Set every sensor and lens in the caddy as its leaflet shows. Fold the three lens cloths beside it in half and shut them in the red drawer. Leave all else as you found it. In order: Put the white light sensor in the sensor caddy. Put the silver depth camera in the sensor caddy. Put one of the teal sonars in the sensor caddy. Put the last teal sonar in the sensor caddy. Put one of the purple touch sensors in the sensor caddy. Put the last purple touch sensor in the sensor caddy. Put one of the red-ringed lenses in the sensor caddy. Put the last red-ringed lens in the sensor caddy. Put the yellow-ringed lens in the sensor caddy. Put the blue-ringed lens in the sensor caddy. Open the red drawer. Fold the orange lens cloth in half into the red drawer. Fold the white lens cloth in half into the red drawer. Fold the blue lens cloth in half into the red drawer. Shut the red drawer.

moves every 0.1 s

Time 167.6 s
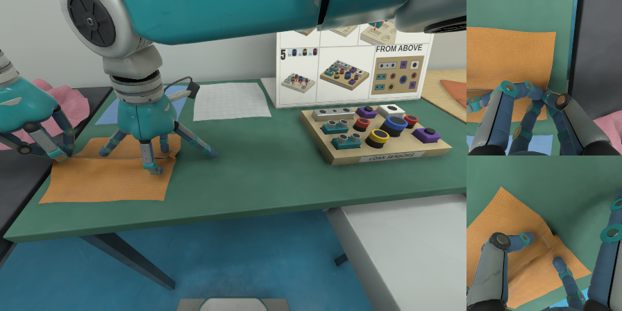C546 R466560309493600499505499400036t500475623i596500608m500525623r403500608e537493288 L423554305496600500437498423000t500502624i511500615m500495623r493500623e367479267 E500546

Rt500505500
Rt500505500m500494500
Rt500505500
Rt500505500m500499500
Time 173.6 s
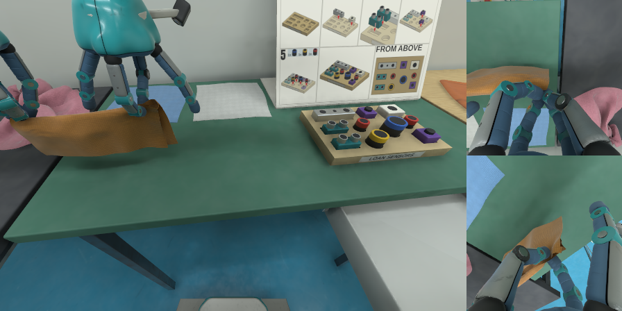C546 R466534311493600499505499400000t500501619i576500622m500514620r425500622e540479294 L423534305496600500437498423000t500502624i511500615m500495623r493500623e365468266 E500546

hold
hold
hold
hold
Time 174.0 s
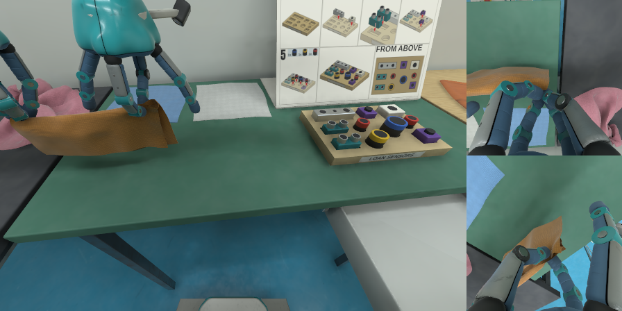C546 R466534311493600499505499400000t500501619i576500622m500514620r425500622e540479294 L423534305496600500437498423000t500502624i511500615m500495623r493500623e365468266 E500546

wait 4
Ri497500501
Ri496500501
Ri486500505
Ri486500504
Ri488500503
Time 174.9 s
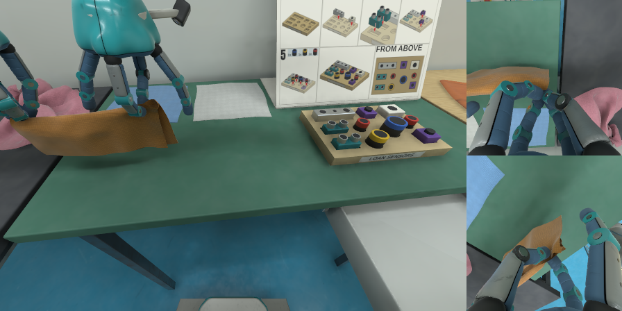C546 R466534311493600499505499400000t500501619i563500626m500514620r425500622e540479294 L423534305496600500437498423000t500502624i511500615m500495623r493500623e365468266 E500546

Ri492500501
Ri493500500
Ri494500500
Ri494500500
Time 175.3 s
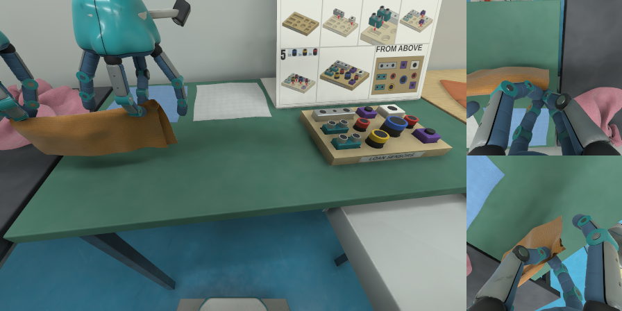C546 R466534311493600499505499400000t500501619i554500626m500514620r425500622e540479294 L423534305496600500437498423000t500502624i511500615m500495623r493500623e365468266 E500546

Ri494500500
Ri495500499
Ri495500499
Ri495500499
R500497499i495500499 L500497499
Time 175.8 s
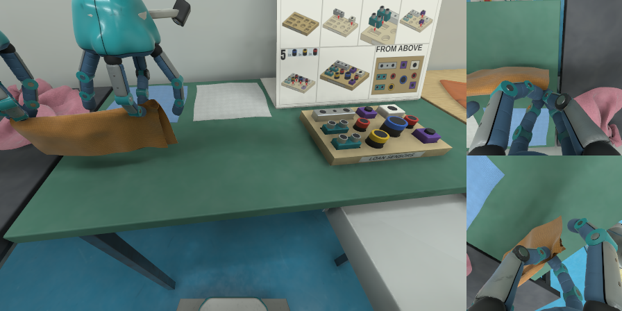C546 R466534311493600499505499400000t500501619i548500626m500514620r425500622e540479294 L423534305496600500437498423000t500502624i511500615m500495623r493500623e365468266 E500546

R500494499i495500499 L500494499
R500490499i496500498 L500490500
R500487499i496500498 L500487500
R500485499 L500485499
